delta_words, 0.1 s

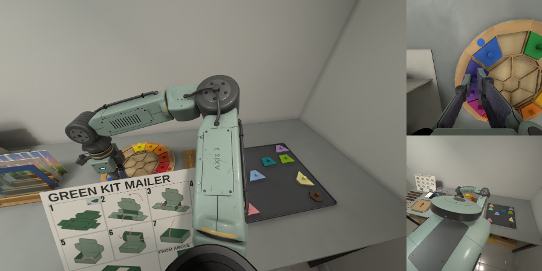R -318 479 316, 0 100 0, -19 0 98, 10. Base. Camera 1349, 0 64 77, 100 0 0

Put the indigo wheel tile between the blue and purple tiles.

R down 1 close 10 B500500500
